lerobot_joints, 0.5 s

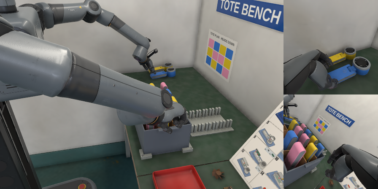R joints 17 116 -44 119 -119 -2 -139, 489 -330 964, 33 11 -94, 89 29 35, 18, tips 17 29 123, 25 64 124, 6 64 124, -13 41 66. L joints 85 46 -124 56 -114 46 -32, 719 384 836, 50 -5 -87, -12 -99 -1, 45, tips 17 -16 124, 26 -77 125, 6 -77 125, -13 -40 67. Torso joints 673. Base. Camera 205 -813 1403, 29 81 -50, 94 -34 -1
{"right_j1.pos": 17.1, "right_j2.pos": 115.7, "right_j3.pos": -44.3, "right_j4.pos": 119.4, "right_j5.pos": -118.9, "right_j6.pos": -1.7, "right_j7.pos": -139.4, "right_grip.pos": 19, "right_thumb_x.pos": 16.6, "right_thumb_y.pos": 29.3, "right_thumb_z.pos": 123.2, "right_index_x.pos": 25.1, "right_index_y.pos": 64.2, "right_index_z.pos": 124.3, "right_middle_x.pos": 5.6, "right_middle_y.pos": 63.8, "right_middle_z.pos": 124.3, "right_ring_x.pos": -13.1, "right_ring_y.pos": 40.5, "right_ring_z.pos": 66.5, "left_j1.pos": 84.9, "left_j2.pos": 46.4, "left_j3.pos": -124.3, "left_j4.pos": 55.9, "left_j5.pos": -114.0, "left_j6.pos": 45.6, "left_j7.pos": -32.2, "left_grip.pos": 46, "left_thumb_x.pos": 17.2, "left_thumb_y.pos": -16.4, "left_thumb_z.pos": 123.8, "left_index_x.pos": 26.3, "left_index_y.pos": -77.5, "left_index_z.pos": 125.1, "left_middle_x.pos": 5.6, "left_middle_y.pos": -77.4, "left_middle_z.pos": 124.6, "left_ring_x.pos": -13.1, "left_ring_y.pos": -40.1, "left_ring_z.pos": 66.5, "t1.pos": 673.0, "forward.pos": 0.0, "left.pos": 0.0, "turn_left.pos": 0.0}

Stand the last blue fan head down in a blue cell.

{"right_j1.pos": 16.9, "right_j2.pos": 115.6, "right_j3.pos": -44.0, "right_j4.pos": 119.4, "right_j5.pos": -119.1, "right_j6.pos": -1.5, "right_j7.pos": -139.2, "right_grip.pos": 19, "right_thumb_x.pos": 16.7, "right_thumb_y.pos": 29.4, "right_thumb_z.pos": 123.2, "right_index_x.pos": 24.8, "right_index_y.pos": 64.2, "right_index_z.pos": 124.3, "right_middle_x.pos": 5.6, "right_middle_y.pos": 63.5, "right_middle_z.pos": 124.3, "right_ring_x.pos": -13.3, "right_ring_y.pos": 40.8, "right_ring_z.pos": 65.9, "left_j1.pos": 82.5, "left_j2.pos": 44.2, "left_j3.pos": -123.9, "left_j4.pos": 52.7, "left_j5.pos": -114.3, "left_j6.pos": 44.9, "left_j7.pos": -31.9, "left_grip.pos": 46, "left_thumb_x.pos": 17.1, "left_thumb_y.pos": -16.6, "left_thumb_z.pos": 123.8, "left_index_x.pos": 26.0, "left_index_y.pos": -77.9, "left_index_z.pos": 125.1, "left_middle_x.pos": 5.6, "left_middle_y.pos": -77.4, "left_middle_z.pos": 124.6, "left_ring_x.pos": -13.3, "left_ring_y.pos": -40.2, "left_ring_z.pos": 65.8, "t1.pos": 673.0, "forward.pos": 0.0, "left.pos": 0.0, "turn_left.pos": 0.0}
